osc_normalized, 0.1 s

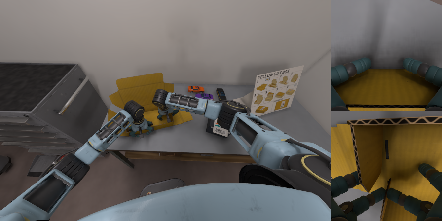R 523 -120 30, 20 -24 -95, -1 97 -24, 65, tips 19 -27 111, 19 54 127, -19 7 117, -19 -8 118. L 437 58 8, -5 0 -100, -7 100 0, 39, tips 19 28 112, 19 -27 112, -19 -27 112, -19 27 111. Base. Head -12 53. Camera 122 -15 623, 59 -13 -80, -21 -98 0

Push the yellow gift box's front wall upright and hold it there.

[0.000, 0.000, 0.000, 0.000, 0.000, 0.000, -0.12, 0.000, 0.000, 0.000, 0.000, 0.000, 0.000, 0.000, 0.000, 0.000, 0.000, 0.000, 0.000, 0.001, -0.003, -0.023, 0.000, 0.000, 0.000, 0.31, 0.000, 0.000, 0.000, 0.000, 0.000, 0.000, 0.000, 0.000, 0.000, 0.000, 0.000, 0.000, 0.000, 0.000, 0.000, 0.000, 0.000]
